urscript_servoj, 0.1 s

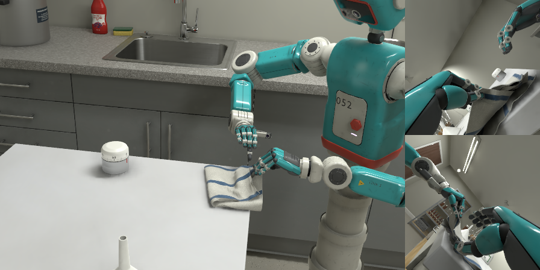R joints 45 69 -79 114 -130 -31 -172, 326 -84 961, 50 70 -51, 30 41 86, 40, tips 9 6 82, 14 56 83, 2 56 82, -8 56 81, -18 57 72. L joints 28 35 -44 110 28 -9 14, 385 -1 974, 57 -59 -57, -40 42 -82, 0, tips 13 -27 83, 16 -34 83, 3 -27 83, -8 -29 81, -18 -30 72. Torso joints 381. Camera 996 592 1452, -55 -71 -43, -80 60 4
servoj([0.7789, 1.2001, -1.3754, 1.9886, -2.2689, -0.5380, -3.0087]) # right
rq_move(93) # right
set_thumb([0.009, 0.006, 0.082]) # right
set_index([0.014, 0.056, 0.083]) # right
set_middle([0.002, 0.056, 0.082]) # right
set_ring([-0.008, 0.056, 0.081]) # right
set_little([-0.018, 0.057, 0.072]) # right
servoj([0.4966, 0.6137, -0.7721, 1.9227, 0.4923, -0.1578, 0.2400]) # left
rq_move(255) # left
set_thumb([0.013, -0.027, 0.083]) # left
set_index([0.016, -0.034, 0.083]) # left
set_middle([0.003, -0.027, 0.083]) # left
set_ring([-0.008, -0.029, 0.081]) # left
set_little([-0.018, -0.030, 0.072]) # left
set_torso([0.381])

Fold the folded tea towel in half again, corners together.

servoj([0.7393, 1.0925, -1.3798, 1.8652, -2.3033, -0.6996, -3.0157]) # right
set_ring([-0.008, 0.055, 0.081]) # right
set_little([-0.019, 0.057, 0.072]) # right
set_thumb([0.012, -0.046, 0.076]) # left
set_index([0.013, -0.023, 0.078]) # left
set_middle([0.003, -0.024, 0.081]) # left
set_little([-0.018, -0.031, 0.072]) # left
